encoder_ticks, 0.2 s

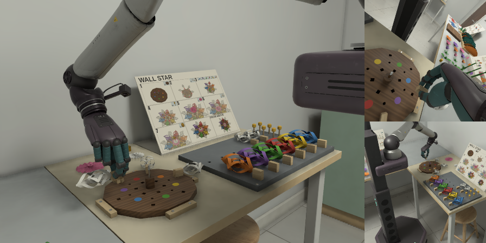R joints -38 82 -22 47 -142 -90 16, 490 295 73, 0 -1 -100, -100 2 0, 7, tips 16 36 124, 24 58 125, 7 58 125, -10 43 56, -22 42 51. Torso joints 836. Base. Camera -92 581 339, 74 -62 -24, -65 -76 -3
1613,2982,1801,2581,436,1021,2233,7,16,36,124,24,58,125,7,58,125,-10,43,56,-22,42,51,836,0,0,2048

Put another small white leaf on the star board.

1614,3032,1800,2537,444,1031,2232,0,17,50,119,23,52,123,6,52,123,-10,42,56,-21,42,51,836,0,0,2048
